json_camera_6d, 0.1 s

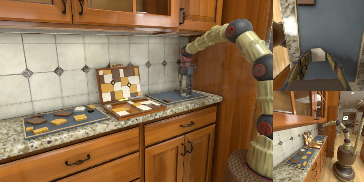R 345 2 1284, 1 97 23, -52 -19 83, 64. Base. Camera 351, -2 -97 -23
{"arm": {"position": [0.345, 0.002, 1.284], "rotation": [-0.856, 0.130, -0.500, -0.517, -0.194, 0.834], "gripper": 0.064}, "base": [0.000, 0.000, 0.000]}

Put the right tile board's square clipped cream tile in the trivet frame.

{"arm": {"position": [0.346, 0.010, 1.286], "rotation": [-0.856, 0.131, -0.500, -0.517, -0.194, 0.834], "gripper": 0.064}, "base": [0.000, 0.000, 0.000]}
